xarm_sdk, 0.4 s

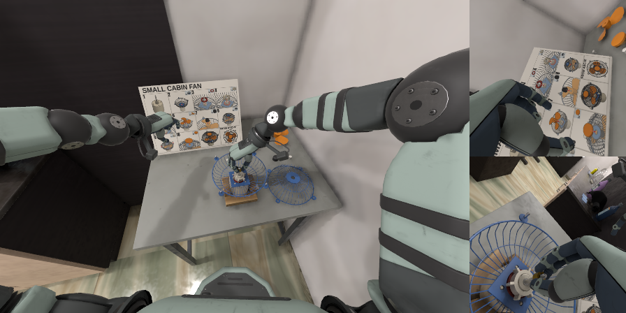R 447 -8 145, -2 0 -100, -15 99 0, 6, tips 13 30 105, 20 49 105, 6 49 105, -8 36 47. L 542 225 212, 41 1 -91, -79 50 -35, 31, tips 13 -9 104, 13 -69 105, 5 -37 62, -8 -34 56. Base. Camera 133 3 560, 66 1 -75, 2 -100 0
right.set_servo_cartesian([446.5, -7.8, 145.3, -180.0, -0.9, -171.4])
right.set_gripper_position(68)
right.move_thumb(13.0, 29.8, 104.6)
right.move_index(19.5, 48.6, 105.0)
right.move_middle(5.7, 49.2, 105.0)
right.move_ring(-8.3, 35.8, 46.7)
left.set_servo_cartesian([541.7, 225.5, 211.5, -159.1, 12.6, -117.8])
left.set_gripper_position(324)
left.move_thumb(12.6, -9.4, 103.9)
left.move_index(12.9, -68.5, 105.0)
left.move_middle(5.4, -36.9, 62.1)
left.move_ring(-8.3, -33.5, 55.6)
base.move(0.0, 0.0, 0.0)

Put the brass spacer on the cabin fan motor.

right.set_servo_cartesian([445.9, -7.9, 134.5, -180.0, -0.9, -171.4])
right.set_gripper_position(0)
right.move_thumb(13.1, 40.1, 101.4)
right.move_index(18.6, 44.1, 103.4)
right.move_middle(5.3, 43.6, 102.5)
right.move_ring(-8.3, 35.8, 46.6)
left.set_servo_cartesian([541.6, 225.3, 211.6, -159.1, 12.6, -117.8])
left.set_gripper_position(327)
left.move_thumb(11.8, -8.8, 104.0)
left.move_middle(5.4, -37.0, 61.9)
left.move_ring(-8.3, -33.5, 55.7)
